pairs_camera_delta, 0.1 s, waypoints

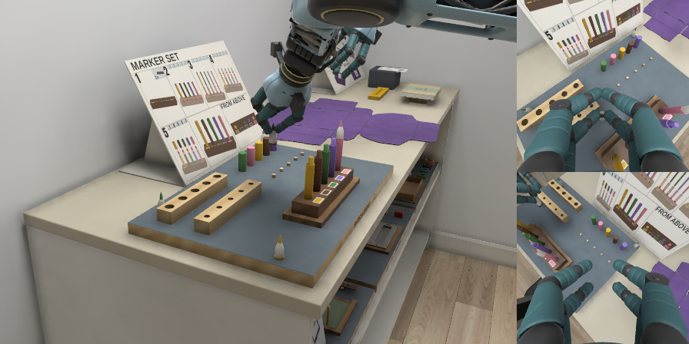R 182 -247 1194, -53 83 14, -32 -36 88, 27, tips 19 -22 131, 19 22 131, -19 22 131, -19 -22 131. L 25 -100 984, -28 50 82, 92 -12 38, 0, tips 19 5 131, 19 -8 131, -19 -11 132, -19 9 132. Base. Camera 456, 3 -93 -37

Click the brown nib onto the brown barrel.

R: position x=-1 y=+0 z=+0 rotation rx=+0.4 ry=+0.0 rz=+0.2 thumb thumb_x=+0 thumb_y=+0 thumb_z=+0 index index_x=+0 index_y=+0 index_z=+0 middle middle_x=+0 middle_y=+0 middle_z=+0 ring ring_x=+0 ring_y=+0 ring_z=+0 | L: position x=+73 y=-13 z=-48 rotation rx=-0.3 ry=+0.3 rz=-0.3 thumb thumb_x=+0 thumb_y=-3 thumb_z=-1 index index_x=+0 index_y=+5 index_z=-1 middle middle_x=+0 middle_y=+6 middle_z=-2 ring ring_x=+0 ring_y=-6 ring_z=-2 | base forward=+0 left=-1 turn_left=+0.0
